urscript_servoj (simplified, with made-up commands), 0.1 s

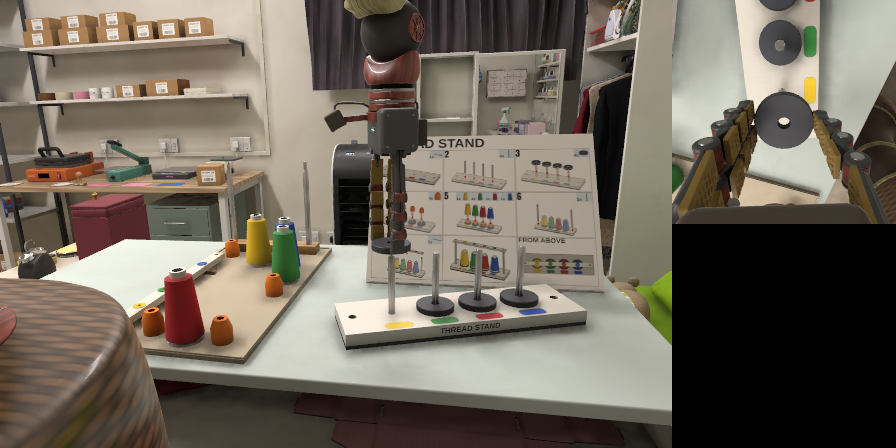R joints 33 17 34 89 0 41 38, 505 -307 951, -1 1 -100, -95 -31 0, 55. Torso joints 260. Base. Camera -169 -351 1142, 95 18 -25, 17 -98 -3
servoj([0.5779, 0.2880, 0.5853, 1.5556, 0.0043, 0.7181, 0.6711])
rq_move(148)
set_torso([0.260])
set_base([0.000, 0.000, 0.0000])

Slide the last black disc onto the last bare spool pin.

servoj([0.5769, 0.2959, 0.5884, 1.5516, 0.0046, 0.7113, 0.6720])
rq_move(155)
set_base([0.000, 0.000, 0.0001])
